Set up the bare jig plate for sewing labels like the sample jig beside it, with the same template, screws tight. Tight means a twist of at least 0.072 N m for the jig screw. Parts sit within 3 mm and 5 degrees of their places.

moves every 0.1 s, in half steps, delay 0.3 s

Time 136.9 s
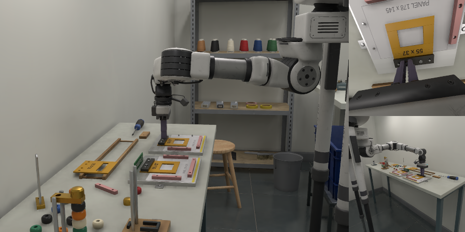C512 R487601615500600500483500401008e499523526

R501500499500608500500
R500500500499568501500
R500500500499526501500
hold
hold
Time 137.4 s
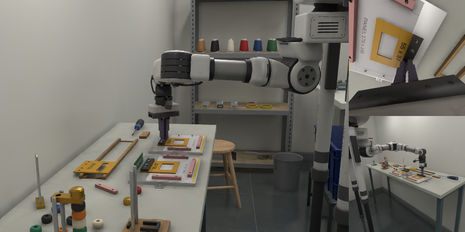C512 R487601615500600501407500463008e499524526

R501500499500500500510
R501500499500500500505
hold
R500500500
hold
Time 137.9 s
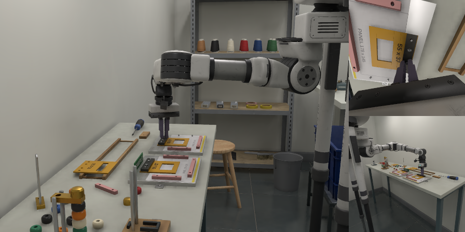C512 R487601615500600500403500474009e499524526

hold
R500500500500492500500
R500500500500454500500
R500500500500414500500
R500500500501394499500
R500500500501390499500
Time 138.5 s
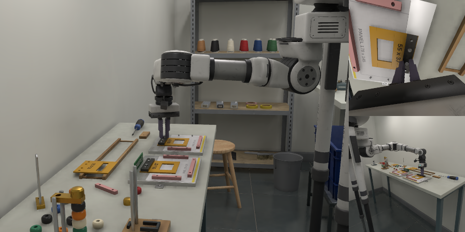C512 R487601614500600500404500472013e499524526

R500500500500390500500
R500500500500390500500
R500500500500390500500
R499500499501390499500
R500500500501390499500
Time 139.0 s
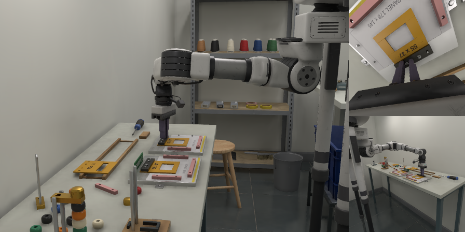C512 R487601614500600500462500407013e499523526

R500500500501388499500e500500500
R500500500500390500500
R500500500500390500500
R500500500500390500500
R500498500500390500500
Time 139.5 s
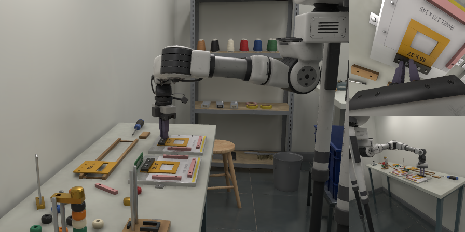C512 R487601614500600500558500419013e499521526

R500500500500390500500
R500500500500396500500
R500500500500434500500
R500500500500474500500
hold
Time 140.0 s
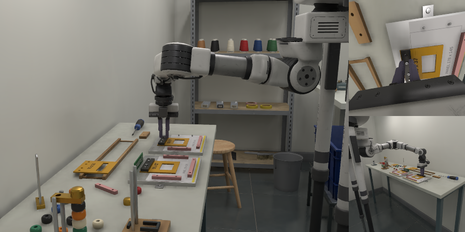C512 R487600614500600500600500505013e499519527

hold
R500500500501502501487
hold
hold
hold
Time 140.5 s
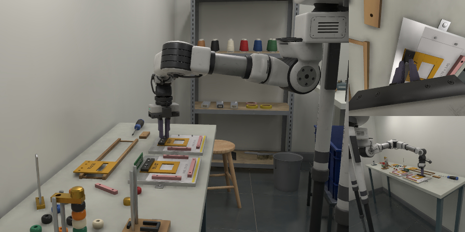C512 R487601614500600500594500535013e499518528

R500498500500506500500
R500500500499544499500
R500500500499586499500
R500500500500606500500
R500500500500610500500
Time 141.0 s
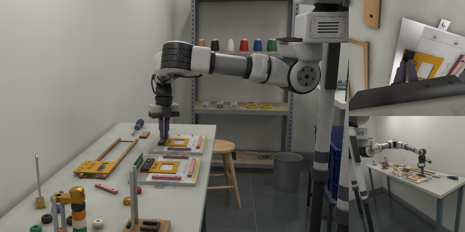C512 R487601614499600500594500533007e499518527

R500500500500610500500
R500500500500610500500
R500500500500610500500
R501500501500610500500
R501500501500610500500
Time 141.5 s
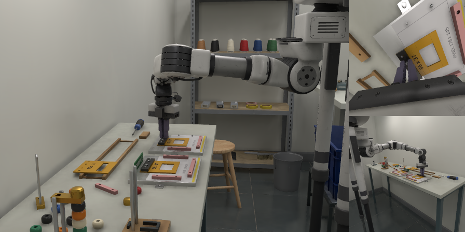C512 R487601614500600500585500447007e499520527

R500500500500612500500
R500500500500612500500
R501500499499610501500
R500500500499610501500
R500500500499612501500
